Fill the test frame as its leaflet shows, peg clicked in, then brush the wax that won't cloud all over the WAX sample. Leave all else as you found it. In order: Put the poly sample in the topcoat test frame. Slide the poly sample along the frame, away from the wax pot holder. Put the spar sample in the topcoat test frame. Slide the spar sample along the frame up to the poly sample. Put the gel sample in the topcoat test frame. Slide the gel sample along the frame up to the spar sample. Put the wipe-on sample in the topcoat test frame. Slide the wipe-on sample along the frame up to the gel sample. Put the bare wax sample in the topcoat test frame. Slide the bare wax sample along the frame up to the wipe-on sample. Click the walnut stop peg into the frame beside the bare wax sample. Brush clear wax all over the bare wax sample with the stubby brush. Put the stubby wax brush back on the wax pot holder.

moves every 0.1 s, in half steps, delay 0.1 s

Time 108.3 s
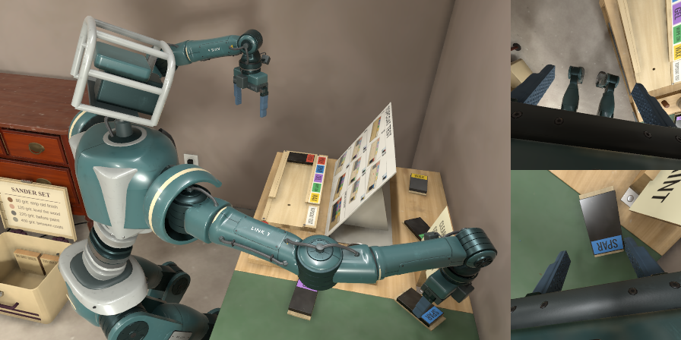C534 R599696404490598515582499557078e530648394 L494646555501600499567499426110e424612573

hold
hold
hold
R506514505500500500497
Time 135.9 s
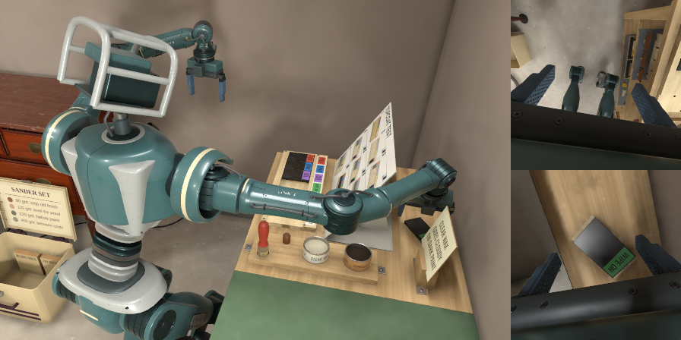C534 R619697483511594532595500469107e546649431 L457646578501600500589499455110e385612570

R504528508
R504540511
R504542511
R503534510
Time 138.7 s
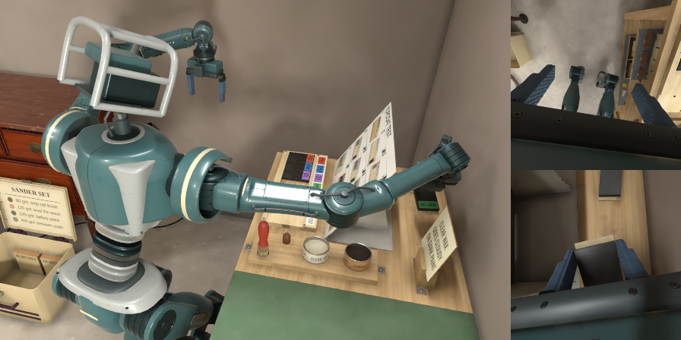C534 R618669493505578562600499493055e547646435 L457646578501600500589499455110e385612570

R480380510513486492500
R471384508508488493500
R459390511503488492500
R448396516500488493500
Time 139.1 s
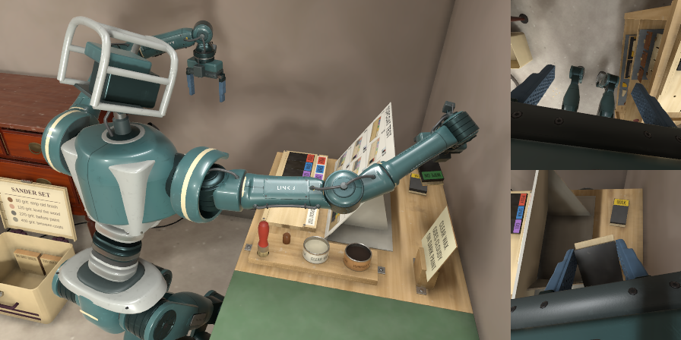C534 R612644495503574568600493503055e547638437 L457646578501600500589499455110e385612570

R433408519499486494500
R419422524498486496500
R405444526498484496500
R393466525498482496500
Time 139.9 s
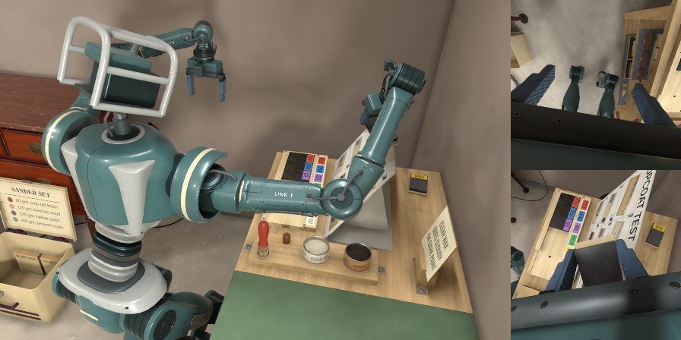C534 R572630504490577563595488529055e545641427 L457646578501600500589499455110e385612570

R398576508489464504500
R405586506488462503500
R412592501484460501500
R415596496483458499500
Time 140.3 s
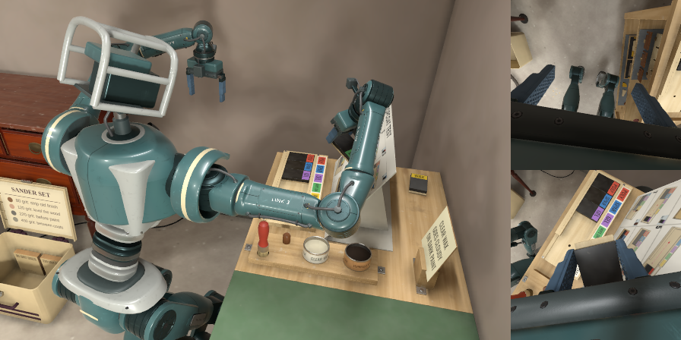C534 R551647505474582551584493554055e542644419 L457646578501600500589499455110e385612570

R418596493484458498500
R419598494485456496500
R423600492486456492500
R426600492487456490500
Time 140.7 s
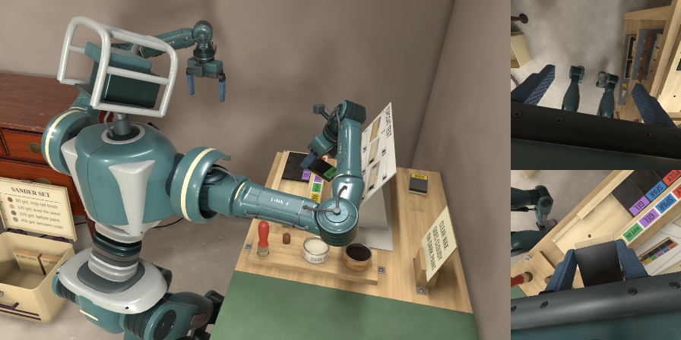C534 R534668504465588531563498578055e541645417 L457646578501600500589499455110e385612570

R428600493490456490500
R430598492490458490500
R440586492493462490500
R449574494496466492500
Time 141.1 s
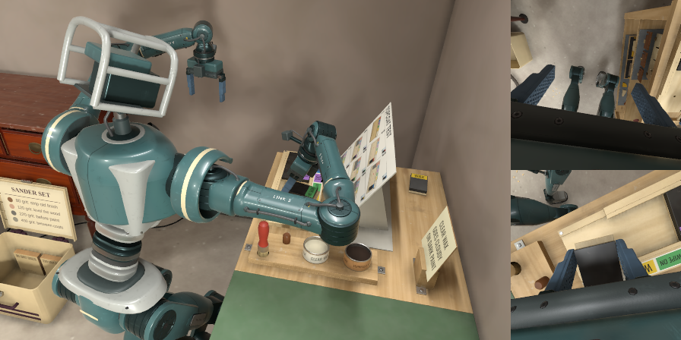C534 R519689502465593514536500593055e543646420 L457646578501600500589499455110e385612570

R464552495498476493500
R477534497498486496500
R490514500500492497500
hold
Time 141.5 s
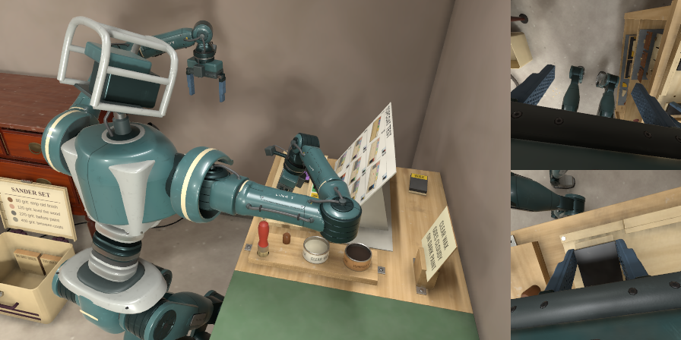C534 R514697502467594508523500597055e544648423 L457646578501600500589499455110e385612570

R500500500500500500500
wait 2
R499506504502504504500
R498514509501508508500
R500518507503506510500
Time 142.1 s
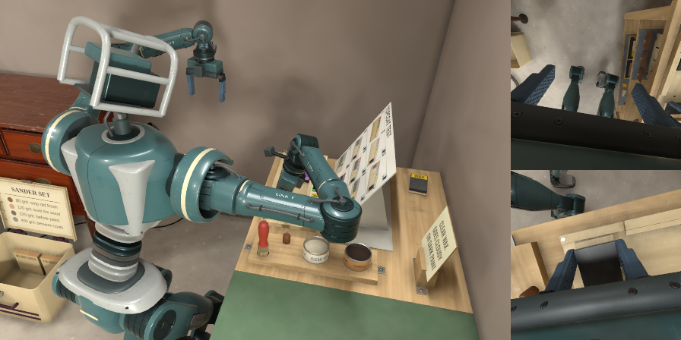C534 R513698502465593509525500597055e544648423 L457646578501600500589499455110e385612570

R501516506504502508500
R502514504502500504500
R500510503499500502500
R502506501
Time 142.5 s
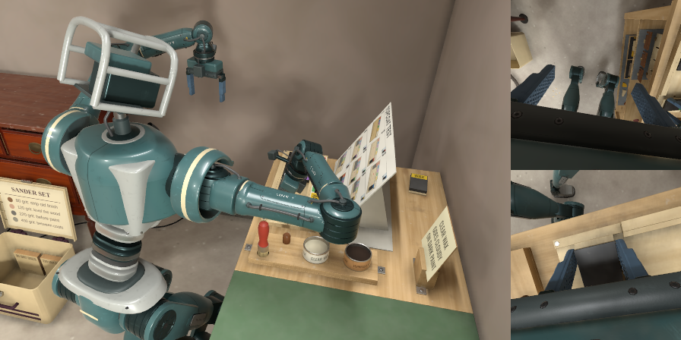C534 R514701504461591511526500596055e544648423 L457646578501600500589499455110e385612570

R506504499
R504504498500500497500
R501506498499500492500
R500508500497500490500
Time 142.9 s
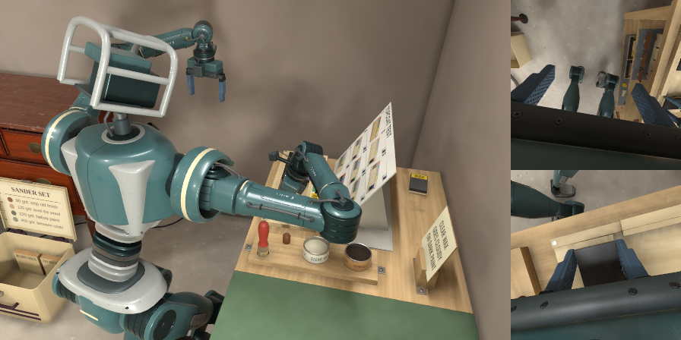C534 R514703504462592510526500597055e544648423 L457646578501600500589499455110e385612570

R500508500497500490510
R500506500499500494505
hold
R498500499
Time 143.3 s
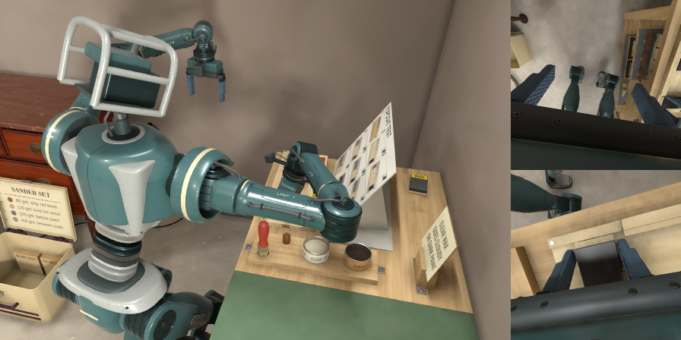C534 R514704504467594509526500597060e544649424 L457646578501600500589499455110e385612570

hold
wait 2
R512494504515500496500
R524490511530500493500
R534488528536500492500
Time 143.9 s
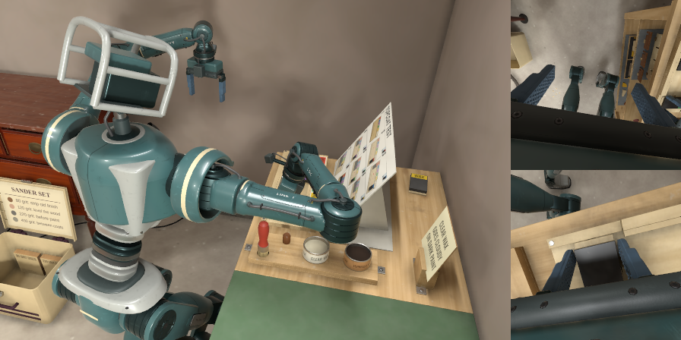C534 R515703504468593516526492596060e542647419 L457646578501600500589499455110e385612570

R538490549533500493500
R532494567522500494500
R523498575
R521500581
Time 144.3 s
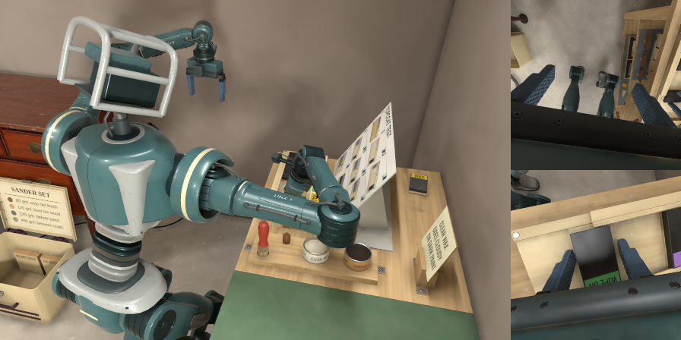C534 R522701515473590534525472593060e544649424 L457646578501600500589499455110e385612570

R518500579
R514500564
R511500548
R508500529
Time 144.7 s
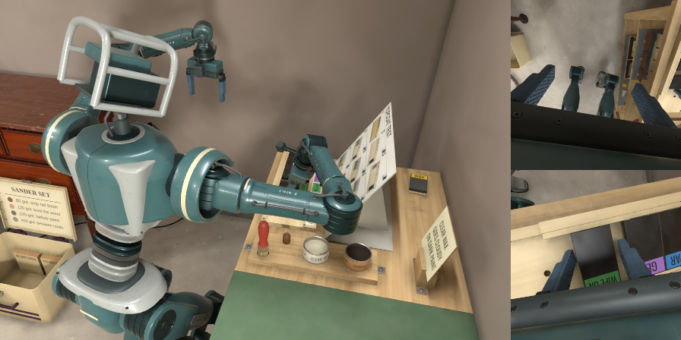C534 R526702530473590534525473593060e547653438 L457646578501600500589499455110e385612570

R504500515
hold
hold
R498484496500502500500 L473498502497484500479
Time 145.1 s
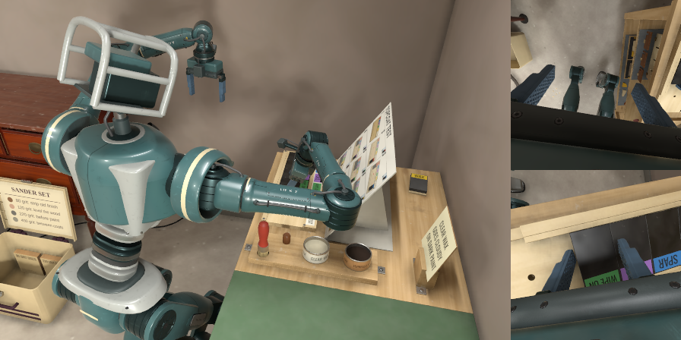C534 R527702533473590534525472593060e548653439 L457646578501600500589499455110e385612570

R498468489498504499500 L444496505493466502500e448488503
R498460483495512496500 L414494507490452503500e419482501
R501460478494522495500 L401496508488442503500e406490501
R504466475490534493500 L393502509486436502500e392506501
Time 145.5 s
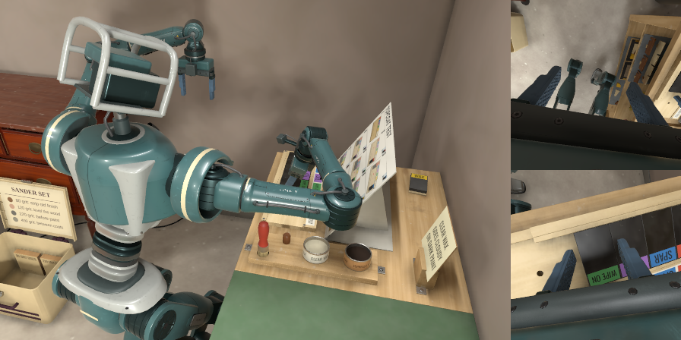C534 R526695530476591534531474592060e547651437 L444645580500600495598499480089e369610571

R505472474484544491500 L389506511484434501500e390516497
R506478469479552491500 L389510511486432499500e384524490
R505480466478558493500 L389514511485432496500e383530482
R504484465476562495500 L389516511486432495500e383536472
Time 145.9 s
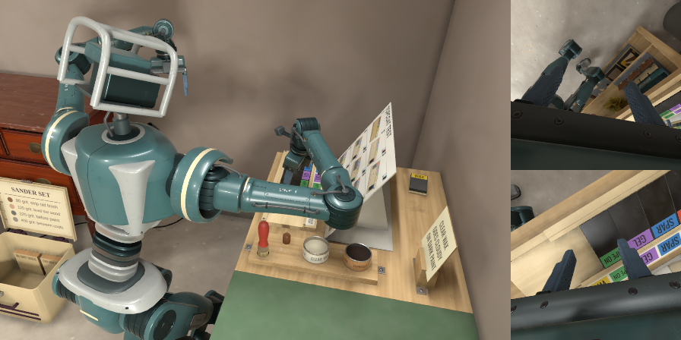C534 R527689524492596528558482579060e547649437 L420647582506599485596499529089e344615569

R504484465477562497500 L392520511486432495500e387546464
R502486464477560500500 L395524513488432493500e393552456
R501486463478560503500e503488512 L396526514489432492500e397558447
R500490467479554504500 L395530516490432490500e403566439
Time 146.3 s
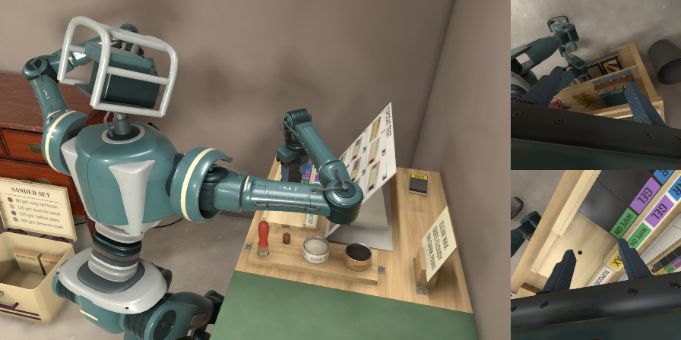C534 R528686517502599512587492548060e548647440 L397651585520596482569499572089e321626559

R501490473484544505500 L398532515491434488500
R497496480489532504500 L412532513494442491500
R500496487493520502500 L428528513496452492500
R499498494496510502500 L447522510498466493500
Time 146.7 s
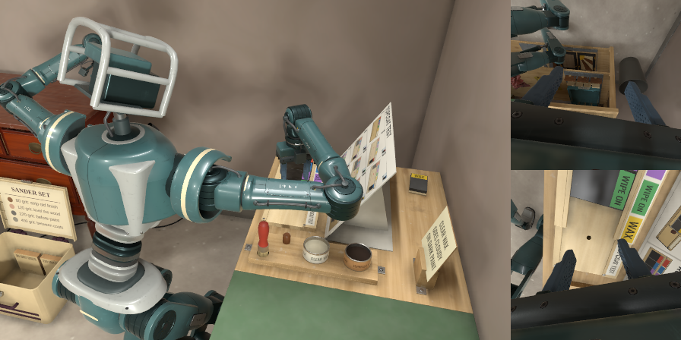C534 R528685511501600501598499521060e548646440 L377658588535593489530500595089e305640546

L467516507498478496500
L485508504500490500500
L497502500500496500500
hold
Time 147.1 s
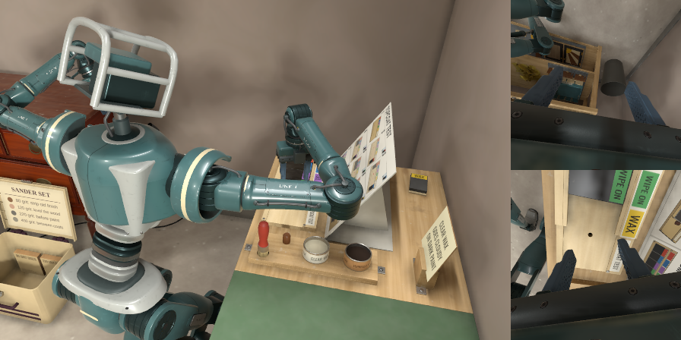C534 R528684511500600500598500518060e548646441 L370661589539592494516500599089e303644543

L500500500
hold
B500501497
B500503493
B501505488
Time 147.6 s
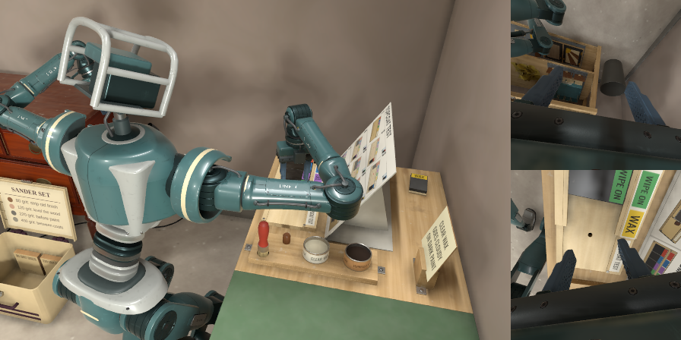C534 R528684510500600500598500518060e547646440 L371661590539592494516500599089e303644544

R500500500 B502507483
B502509478
B502511473
B502512468
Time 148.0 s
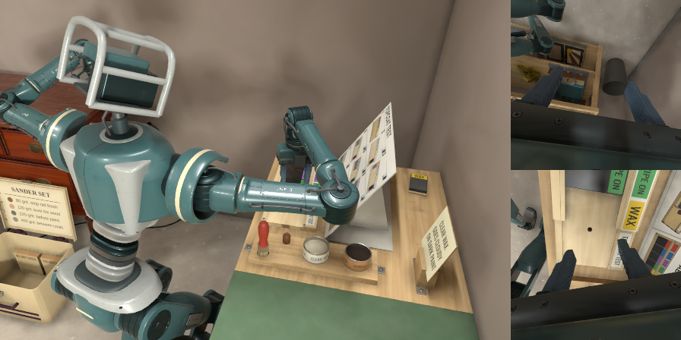C534 R528684506500600500599500512060e543646434 L375661594539592491522500598089e305644553

B503514463
B504516459
R500500500 B504518455
B504520450
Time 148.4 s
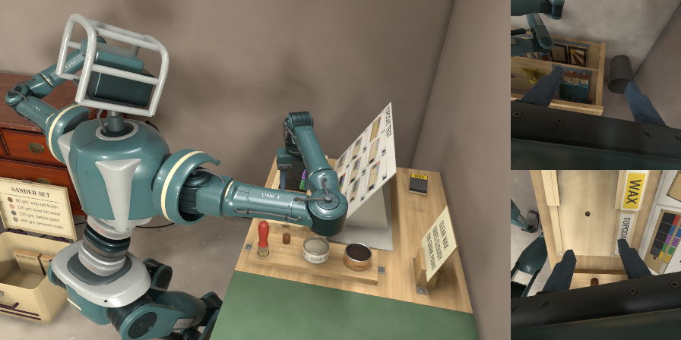C534 R527684497500600500600500501060e533646423 L385661602537592487532500595089e312644570

B504522446
B505523442
B506524438
B506525435
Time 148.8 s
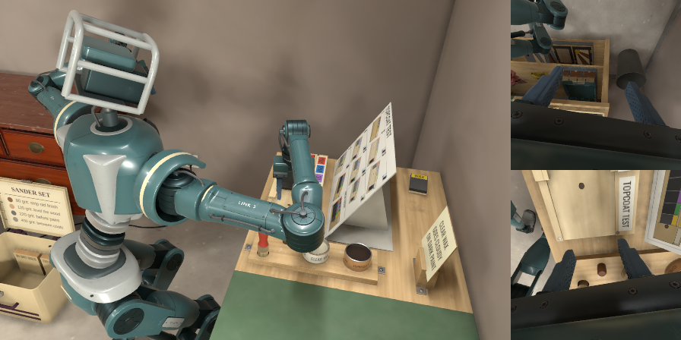C534 R523684485500600500599500485060e516646410 L401661611535592481548500588089e323644593

B506527431
B507529429
B507530426
B508530423
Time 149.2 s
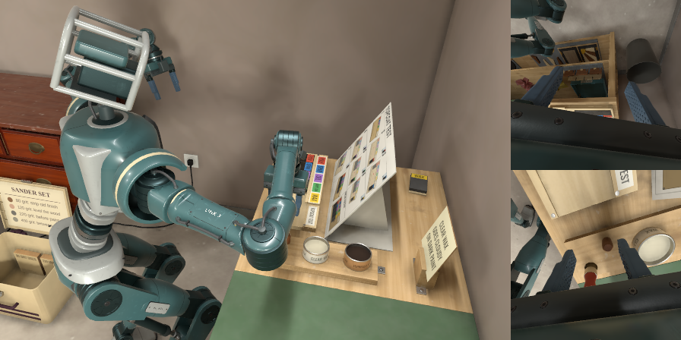C534 R516684470500600500594500465060e493646398 L422661619530592474565500576089e343644617

B508531421
B508532418
B508533417
B508533415
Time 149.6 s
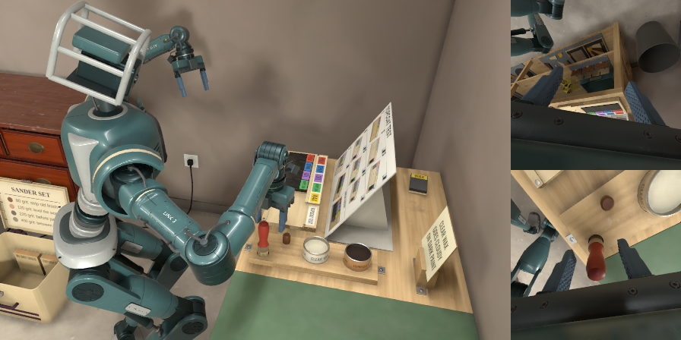C534 R504684456500600500582500443060e465646391 L448661622523592468581500559089e372644640

B508534413
B509534412
B509535412
B509534412
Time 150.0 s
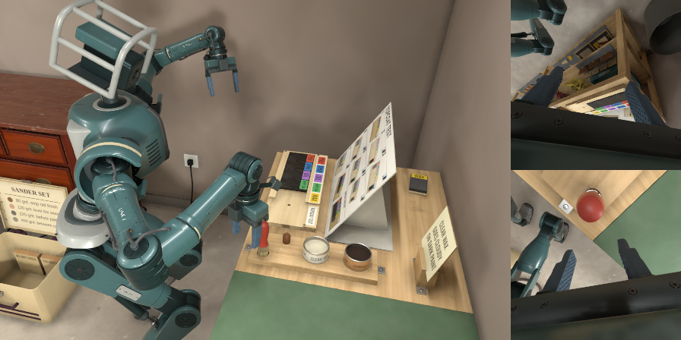C534 R488684443500600500565500424060e433646391 L477661618514592463593500536089e407644655

B509535411
B509535411
B509535412
B509534413
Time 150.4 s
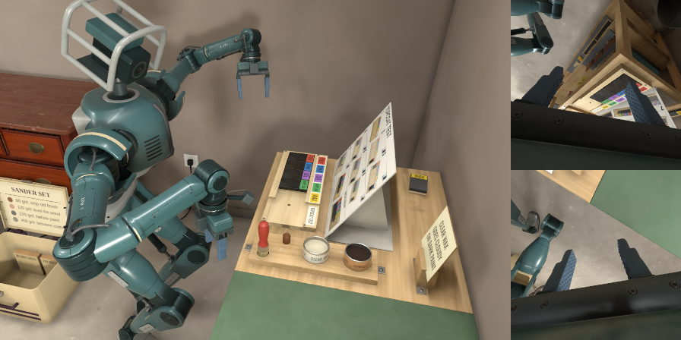C534 R469684436500600500543500410060e403646399 L504661608504592461599500511089e446644661

B509534413
B508533415
B508532417
B508532419
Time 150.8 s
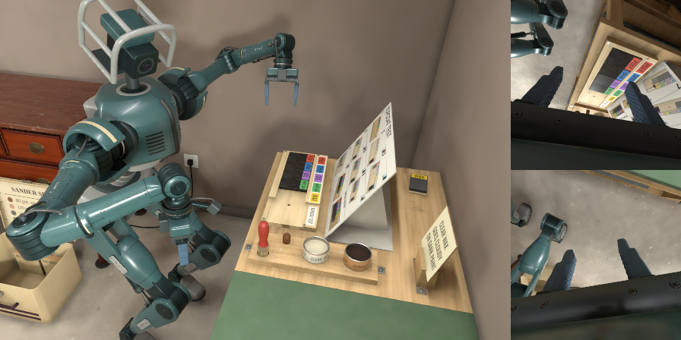C534 R449684433500600500519500402060e376646414 L526661591494592461599500485089e484644657

B508531420
B507531422
B507529426
B506528429
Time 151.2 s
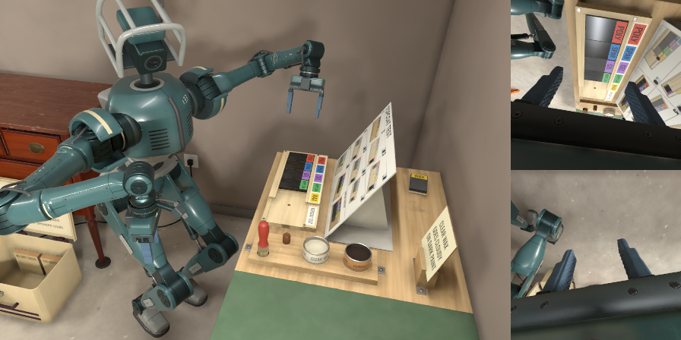C534 R431684435500600500495500400060e355646434 L542661571485592464593500462089e516644645

B506527432
B506526435
B506524440
B505522442
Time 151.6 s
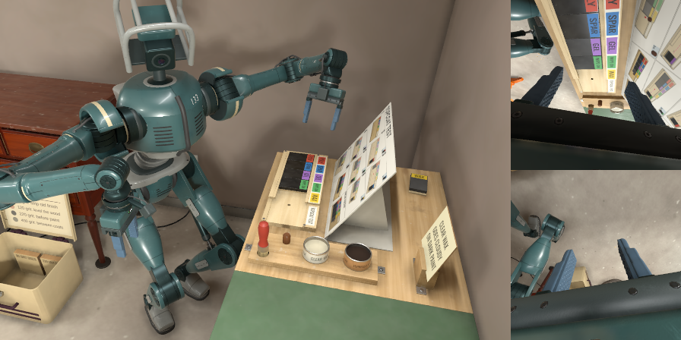C534 R416684440500600500476500403060e342646454 L552661551478592467583500445089e541644630

B505521447
B504519451
B504518456
B503516460
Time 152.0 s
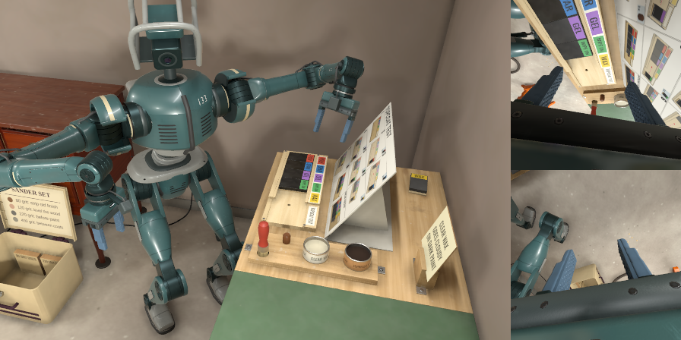C534 R405684446500600500461500408060e335646470 L557661534473592471574500432089e557644615

B503514464
B502512468
B502510474
B502509479
